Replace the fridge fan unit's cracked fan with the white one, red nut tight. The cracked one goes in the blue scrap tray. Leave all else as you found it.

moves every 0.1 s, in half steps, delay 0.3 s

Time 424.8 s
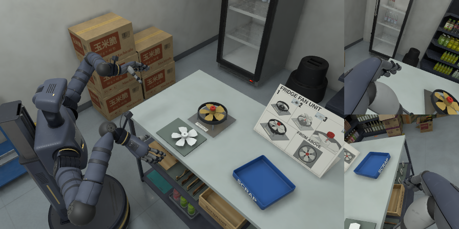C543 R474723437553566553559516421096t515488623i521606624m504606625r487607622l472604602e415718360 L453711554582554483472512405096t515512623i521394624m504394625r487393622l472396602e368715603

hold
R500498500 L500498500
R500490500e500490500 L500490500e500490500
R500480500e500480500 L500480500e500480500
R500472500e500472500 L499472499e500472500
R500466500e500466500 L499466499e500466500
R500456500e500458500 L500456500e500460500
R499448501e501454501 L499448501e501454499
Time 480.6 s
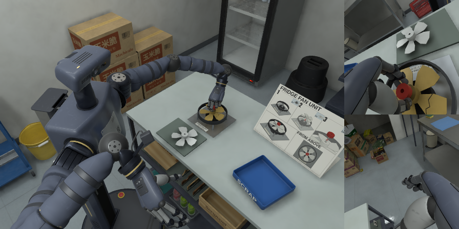C543 R502658339573566519511516402096t515488623i521606624m504606625r487607622l472604602e411653303 L549762540500600501537499593024t514473624i524435625m506433625r490460563l479461557e487689552

L500500503500394500500t503486497m500508498r500500497l500500498
L500500503501400499500t503486496i498510497l500500498
L500500503500416497500r500499497l500499498
L500500503500430497500l500499498
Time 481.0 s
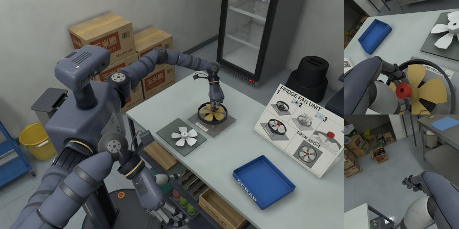C543 R502658339573566519511516402096t515488623i521606624m504606625r487607622l472604602e411652303 L549761540498600501462499593024t515473624i524434626m506433625r490460560l479460554e469685565

L500500506500436500500
L500500506500440500500
L498500504501442499500r499499499l500499499
L498500504501442499500
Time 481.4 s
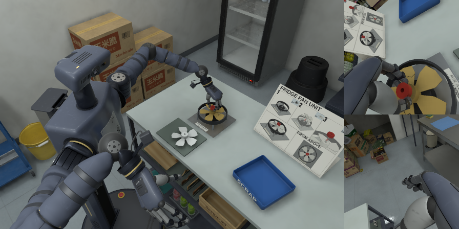C543 R502658339573566519511516402096t515488623i521606624m504606625r487607622l472604602e411652303 L549761540499600500417499555024t515473624i524435626m507433625r490459557l478459552e458684569

L498500504501440501500
L498500504501438501500
L498500504503434500500
L498500504503426500500
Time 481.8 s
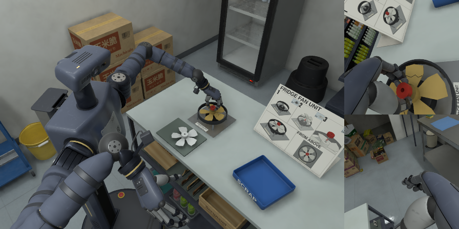C543 R502658339573566519511516402096t515488623i521606624m504606625r487607622l472604602e411652303 L549761539499600499401499515024t516473624i524434626m507433626r490458556l478458551e456683570

L498500504501412501500
L498500504501400501500e565504476
L498500504503394500500t500486496r500499500
L498500504503394500500e584504459
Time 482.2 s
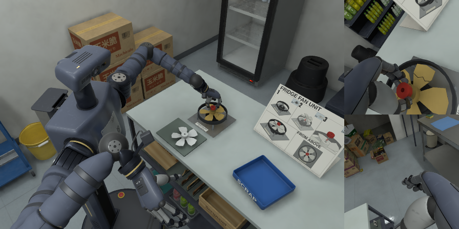C543 R502658339573566519511516402096t515488623i521606624m504606625r487607622l472604602e411652303 L549761539499600499407499464024t516473624i524434626m507434625r490458556l478458551e462684568

L497500503501394501500
L497498503501394501500
L497498503501394501500
L497496503500396500500e562508449
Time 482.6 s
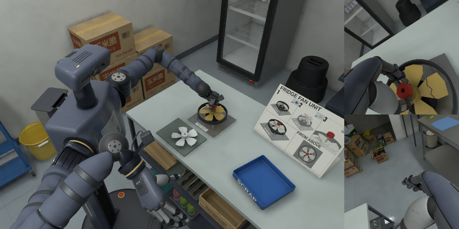C543 R502659339573566519511516402096t515488623i521606624m504606625r487607622l472604602e411653303 L549761540501600499459499409024t517474624i524435625m507435625r490457556l478458551e478686560

L499496501500396500500
L499494501499408501500t499484496i499508498m500504498
L497498500499448501500
L497500500501484501500
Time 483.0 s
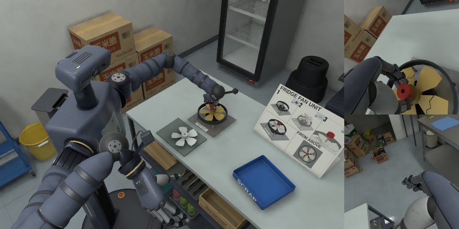C543 R502659339573566519511516402096t515488623i521606624m504606625r487607622l472604602e411653303 L549761540501600500536499407024t516475624i524436625m506436625r490457556l478458551e491688549

hold
L499498501500502500500
L499496501
L499490501
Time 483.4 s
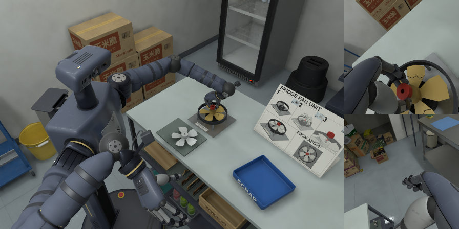C543 R502658339573566519511516402096t515488623i521606624m504606625r487607622l472604602e411653303 L549760540501600500565500424024t515475624i524436625m507435625r490457556l478458551e494690546

L499482501
L499472501
L504468496499506499500
L515476484500522500500
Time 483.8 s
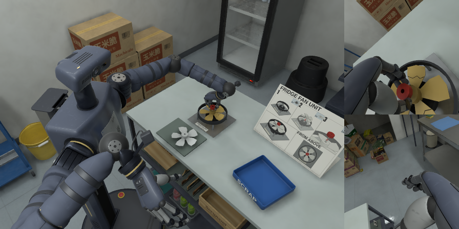C543 R502658339573566519511516402096t515488623i521606624m504606625r487607622l472604602e411653303 L549759540500600500565500424024t515474624i524436625m507435625r490457556l478458551e494689546

L527486470500540500500t503485497i498508498m500507498
L539496459500552500500
L543502455500558500500e519490480
L545506451501560499500
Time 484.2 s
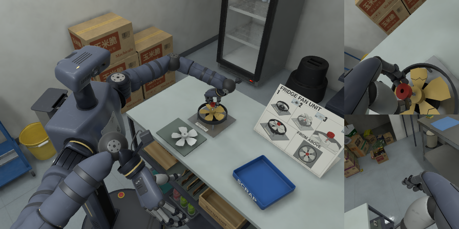C543 R502658339573566519511516402096t515488623i521606624m504606625r487607622l472604602e411653303 L551754538500600500556499417024t514474624i524436625m507434625r490457556l478458551e494687546

L543504452501560499500
L543506452500562500500
L543506452499560499500
L543506452499560499500
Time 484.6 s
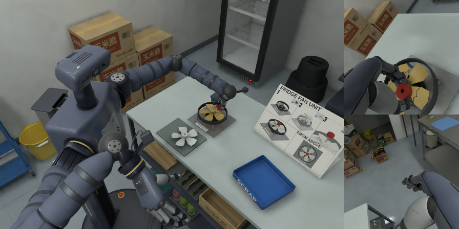C543 R502658339573566519511516402096t515488623i521606624m504606625r487607622l472604602e411653303 L560754528500600500516500401024t515474625i524436626m507434625r490457556l478458551e498686542

L542506454500560500500e506494492
L540512458500560500500e506492492
L537520458499556499500e503506494
L536540459499544499500t503485496e509520483
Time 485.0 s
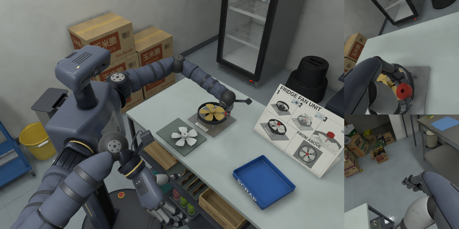C543 R502658339573566519511516402096t515488623i521606624m504606625r487607622l472604602e411653303 L570756518500600499471499404024t515474625i524436626m507434625r490457556l478458551e500686539

L533564465499528499500e518528470
L527582473e522536461
L518590481e519544458
L510580491
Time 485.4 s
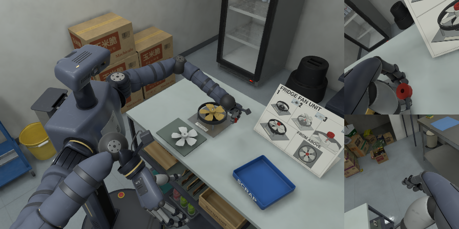C543 R502658339573566519511516402096t515488623i521606624m504606625r487607622l472604602e411652303 L578762509499600500438499421024t515474625i524435626m507434625r490457556l478458551e503688535

L504560496
L500540500
L500524500
hold
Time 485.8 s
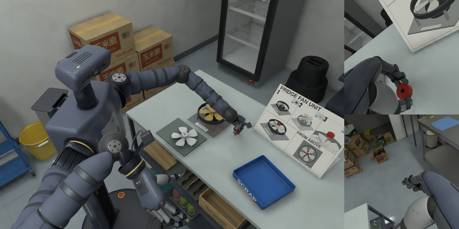C543 R502658339573566519511516402096t515488623i521606624m504606625r487607622l472604602e411652303 L582780505499600499436499423024t516474625i524435626m507434625r490457556l478458551e506697527

hold
L499502501
hold
Lt501490498i499506499m500504499
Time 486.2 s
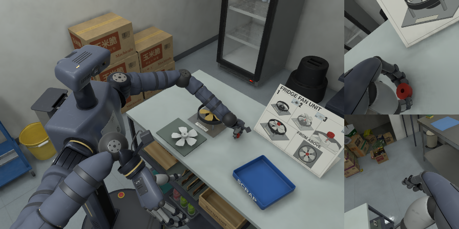C543 R502658339573566519511516402096t515488623i521606624m504606625r487607622l472604602e411652303 L582784505500600499437499423024t516474624i524435626m507434625r490457556l478458551e506699526

L500500500t500498500i500501500m500501500
L500498500t500501500i500499500m500499500
L500496500t500502500i500498500m500498500
L500492500t500503500i500496500m500496500
L500482500t500505500i500493500m500495500r500500501l500500501
L500470500t500511499i500487499m500488499r500501502l500502504
L500452500t500508499i500490499r500502506l500501503
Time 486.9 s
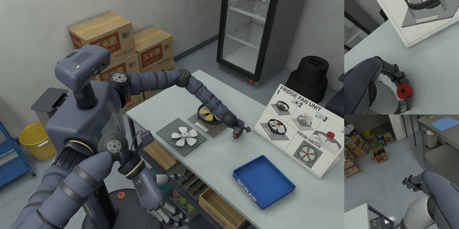C543 R502658339573566519511516402096t515488623i521606624m504606625r487607622l472604602e411652303 L582783505500600499437499423029t516476625i524433626m507433626r490457556l478458551e506698527

L499430501t500505500m499493500r500501504l500501504e496462520
L499410501e493452525
L492404510499500499500r500500502l501502504e486450535
L473414527496494493500
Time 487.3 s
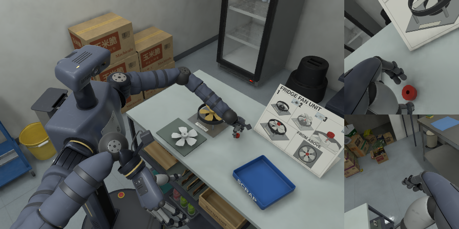C543 R502658339573566519511516402096t515488623i521606624m504606625r487607622l472604602e411652303 L582775505500600499437499423049t515485624i524421625m507421625r490459560l478459554e505693530

L454432547492488485500r500500502l501501503
L436462569487484480500r500500502
L425484581484482477500r500500502
L421494583486480475500r500500502
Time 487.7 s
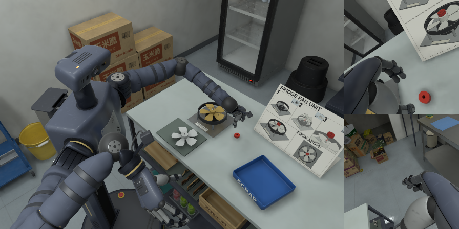C543 R502658339573566519511516402096t515488623i521606624m504606625r487607622l472604602e411652303 L579758508503600498438500422051t515486625i524421625m506420625r490459563l478461558e501686537

L424496580486480475500
L426504576484482477500r500501501
L433512569487484480500
L445522555489486483500
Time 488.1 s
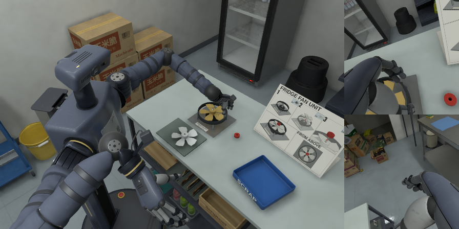C543 R502658340573566519511516402096t515488623i521606624m504606625r487607622l472604602e411652303 L563752525523597489451502413051t515486625i524421625m506420625r490459565l479461559e477685561

L461526541492490488500
L481516520
L494504505
L500500500500500500500
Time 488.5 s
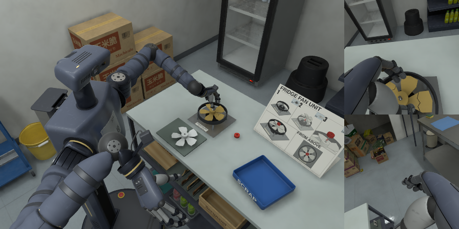C543 R502658339573566519511516402096t515488623i521606624m504606625r487607622l472604602e411652303 L550755539539591484461500408051t515486625i524421625m506420625r490460566l479461559e460684568

hold
L500504500
L501516499
L503528497501498499500
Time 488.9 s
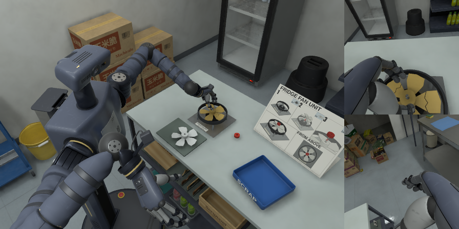C543 R502658339573566519511516402096t515488623i521606624m504606625r487607622l472604602e411652303 L549756540540590483462499408051t515486625i524421625m506420625r490460566l479461559e459684569

L501534499
L501534499
L500532500
L500526500
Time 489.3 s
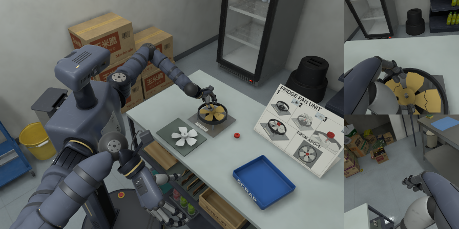C543 R502658339573566519511516402096t515488623i521606624m504606625r487607622l472604602e411652303 L549760540541590484463500407051t515486625i524421625m506420625r490460566l479461559e462685568

L499514499
hold
hold
Lt500498500i500502500m500502500
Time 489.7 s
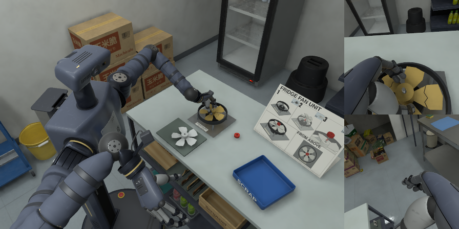C543 R502658339573566519511516402096t515488623i521606624m504606625r487607622l472604602e411652303 L549767540541590484463500407051t515486625i524421625m506420625r490460566l479461559e464686567

Lt500495500i500505500m500505500
Lm500505500
Lt499495500i500505500m500505500
Lt499496500i500505500m500505500
Lt500496500i500505500m500505500
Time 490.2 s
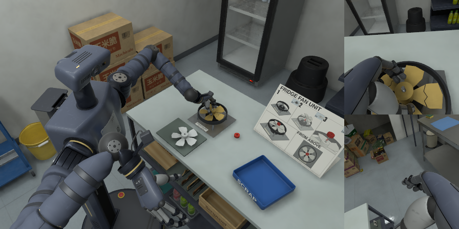C543 R502658339573566519511516402096t515488623i521606624m504606625r487607622l472604602e411652303 L549767540541590484463500407045t516483625i524424625m506423625r490460566l479461559e464686567

Lt500495500i500505500m500505500
Lt500495500i500505500m500505500
Lt500499500i500505500m500501500
Lt500495499i499501500m500502499
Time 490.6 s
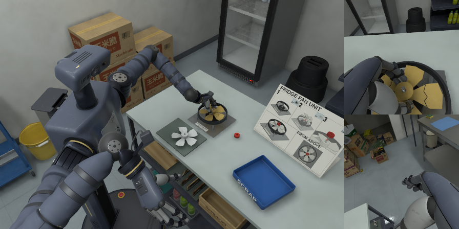C543 R502658339573566519511516402096t515488623i521606624m504606625r487607622l472604602e411652303 L549767540541590484463500407034t515479625i524430625m506429626r490460566l479461559e464686567

Lt501489497i499503499m500505498r500499498l500500498
Lt501483496i499506498m500507497r500500497l501500497
Lt501485496i499507498r500500497
L500492500501500501500i499508498m500508497r500500497l501499497
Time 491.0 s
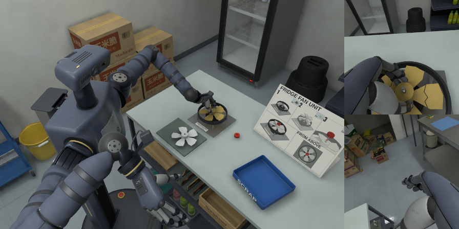C543 R502658339573566519511516402096t515488623i521606624m504606625r487607622l472604602e411652303 L549767540541590484463500407032t515478625i524431626m506430626r490460566l479461559e464686567

L500478500t501485497m500508498r500500497
L500470500r500500497l500500498
L500468500r500500497l500500498
L500468500
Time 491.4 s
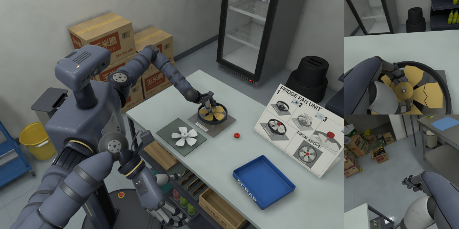C543 R502658339573566519511516402096t515488623i521606624m504606625r487607622l472604602e411652303 L549766540540590484463501407030t515476624i524431625m506431625r490460562l479460555e463686567

L500468500r500499497l500499498
L503460494
L508452482
L519462453499506501500r500499499l500499499
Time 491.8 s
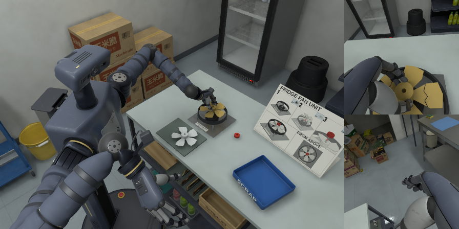C543 R502658339573566519511516402096t515488623i521606624m504606625r487607622l472604602e411652303 L549759540540590484463500407030t515476625i524431625m506431625r490460559l479460553e461685568

L532480422500516503500
Re499500501 L541492403501522501500e568502471
L543498396500522500500r499499499e572502464
L544498397500522497500e571502459
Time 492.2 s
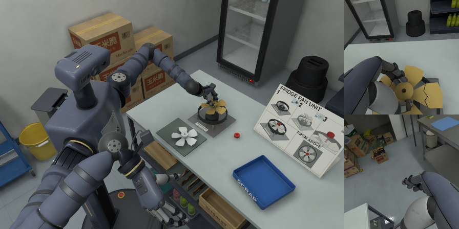C543 R502658339573566519511516402096t515488623i521606624m504606625r487607622l472604602e411652303 L552751533539590483460500408030t515476625i524431625m506431625r490459557l478459552e465685566

L542502397500522500500e573504452
L542500397500520500500e570502450
L542498394500520500500e568506444
L543498396500522500500e562502443
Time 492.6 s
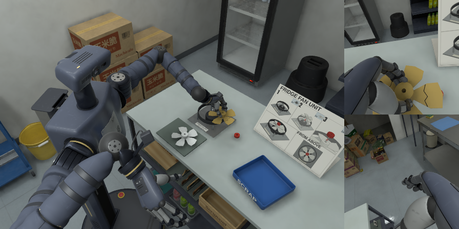C543 R502658339573566519511516402096t515488623i521606624m504606625r487607622l472604602e411652303 L561750511536590477445500416030t515476625i524431625m506431625r490458556l478459551e481685557

L542500397499522499500e561502436
L542498397499520499500
L543498396500520500500
L542500397500520500500
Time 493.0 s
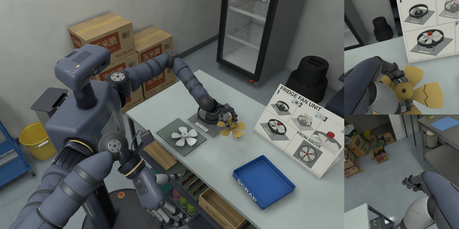C543 R502659339573566519511516402096t515488623i521606624m504606625r487607622l472604602e411652303 L570751488531591472433500426030t515476625i524431625m506431625r490458556l478459551e495686545

L543498396499522499500e543504428
L542498397500522500500e540500423
L542498397500520500500e536504418
L542504397499522499500e532510414
